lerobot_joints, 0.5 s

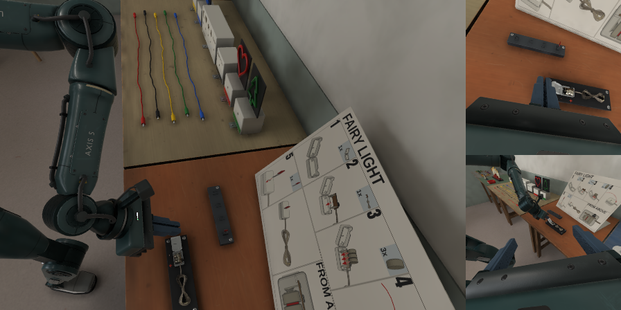R joints 5 39 17 127 -76 82 -52, 373 -196 1070, 28 90 -35, 95 -22 21, 110. L joints 83 29 -119 106 30 -81 -58, 512 165 844, 65 28 -71, 40 -92 0, 3. Torso joints 405. Base. Camera 606 -29 1390, 0 61 -79, 98 15 12
{"right_j1.pos": 5.2, "right_j2.pos": 39.5, "right_j3.pos": 16.8, "right_j4.pos": 126.9, "right_j5.pos": -75.6, "right_j6.pos": 81.6, "right_j7.pos": -51.6, "right_grip.pos": 100, "left_j1.pos": 83.4, "left_j2.pos": 28.7, "left_j3.pos": -118.8, "left_j4.pos": 106.3, "left_j5.pos": 30.5, "left_j6.pos": -81.0, "left_j7.pos": -58.5, "left_grip.pos": 3, "t1.pos": 405.4, "forward.pos": 0.0, "left.pos": 0.0, "turn_left.pos": 0.0}

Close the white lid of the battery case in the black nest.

{"right_j1.pos": 5.2, "right_j2.pos": 39.5, "right_j3.pos": 16.8, "right_j4.pos": 126.9, "right_j5.pos": -75.6, "right_j6.pos": 81.6, "right_j7.pos": -51.6, "right_grip.pos": 100, "left_j1.pos": 83.6, "left_j2.pos": 27.5, "left_j3.pos": -118.1, "left_j4.pos": 105.4, "left_j5.pos": 31.5, "left_j6.pos": -81.3, "left_j7.pos": -59.0, "left_grip.pos": 6, "t1.pos": 405.4, "forward.pos": 0.1, "left.pos": 0.0, "turn_left.pos": 0.0}
